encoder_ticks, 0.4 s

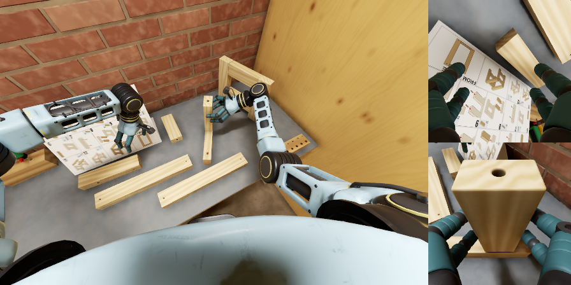R joints 35 -5 11 62 50 -90 5, 588 -58 937, 15 86 -48, 99 -17 1, 56, tips 18 -37 130, 19 36 131, -19 36 131, -19 -37 131. L joints 83 44 -102 91 73 -91 25, 491 283 924, -4 35 -94, -90 39 18, 84, tips 18 50 131, 19 -50 131, -19 -50 131, -19 50 131. Torso joints 765. Base. Camera 121 -8 1449, 51 -7 -86, -13 -99 0
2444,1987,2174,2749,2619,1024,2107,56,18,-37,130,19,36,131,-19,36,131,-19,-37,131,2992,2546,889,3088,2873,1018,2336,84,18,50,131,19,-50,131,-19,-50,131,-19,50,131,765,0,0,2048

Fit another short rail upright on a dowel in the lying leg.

2451,1992,2176,2707,2620,1042,2082,41,18,-15,126,19,0,120,-19,0,119,-19,0,119,2992,2543,889,3081,2874,1018,2333,84,18,50,131,19,-50,131,-19,-50,131,-19,50,131,765,0,0,2048
